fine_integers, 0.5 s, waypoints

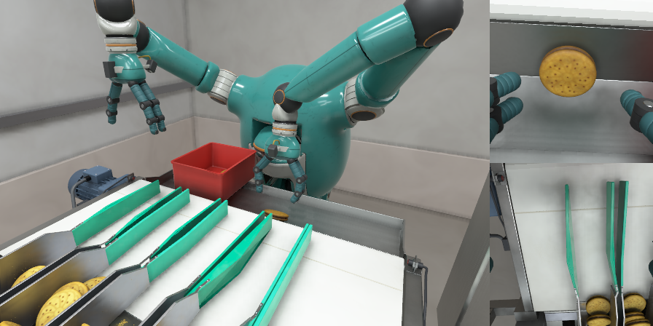R 503 -203 215, 0 0 -100, 0 100 0, 126, tips 0 -75 146, 12 74 147, -12 74 147. L 337 89 30, 20 1 -98, 0 -100 -1, 81, tips 0 50 146, 12 -48 147, -12 -49 147. Camera 933 319 386, -80 -44 -40, -48 88 0
50309,-20296,21470,15,31407,10,12610,0,-7487,14559,1152,7361,14675,-1151,7361,14675,33668,8864,2982,-31125,54,-3164,8126,0,4981,14566,1152,-4849,14652,-1151,-4862,14653

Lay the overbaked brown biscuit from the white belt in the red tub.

50301,-20304,21459,16,31410,9,12610,0,-7487,14560,1152,7360,14675,-1151,7360,14675,33851,9017,-579,-31105,103,-4270,8185,0,4978,14560,1151,-4885,14651,-1152,-4898,14652
